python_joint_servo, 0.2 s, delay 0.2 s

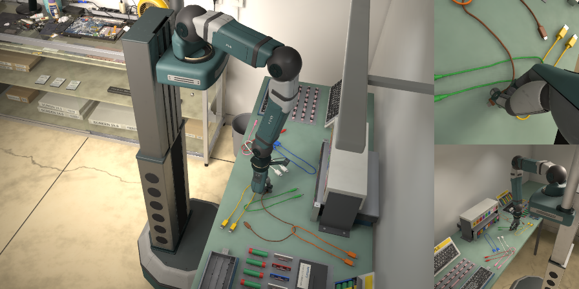R joints 23 86 107 -13 85, 362 -90 27, 19 57 -80, -24 -76 -60, 0, tips 41 56 115, 21 49 121, 5 40 64. Torso joints 965. Base. Camera 460 -1149 1255, -19 70 -69, 96 27 0
arm.servo_j([0.399, 1.497, 1.865, -0.225, 1.485])
arm.gripper.move(0.000)
arm.move_thumb(0.041, 0.056, 0.115)
arm.move_index(0.021, 0.049, 0.121)
arm.move_middle(0.005, 0.040, 0.064)
torso.move(0.965)
base.move(0.000, 0.000, 0.000)

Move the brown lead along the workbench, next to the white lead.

arm.servo_j([0.267, 1.546, 1.814, -0.221, 1.736])
arm.move_thumb(0.035, 0.056, 0.116)
arm.move_index(0.021, 0.048, 0.120)
arm.move_middle(0.005, 0.040, 0.065)
